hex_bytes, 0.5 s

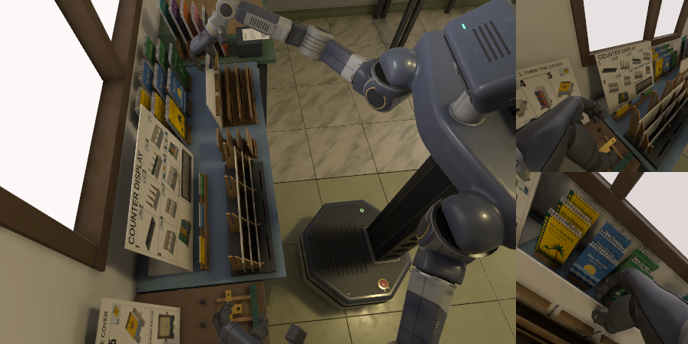R -199 795 890, 5 100 0, -99 5 -10, 14, tips 15 32 125, 23 61 125, 6 61 125, -10 40 66, -21 39 59. L -39 748 64, 7 83 56, 97 9 -25, 57, tips 15 -11 124, 24 -82 125, 6 -83 125, -10 -40 66, -22 -39 60. Base. Camera 1750, -1 87 49, 100 1 0

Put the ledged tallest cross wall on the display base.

7FC7E788B800800800E0E8008288008067E78008007E180080080080080080080080080080080080080068F800800800800800800800800800800800800800800800800800800
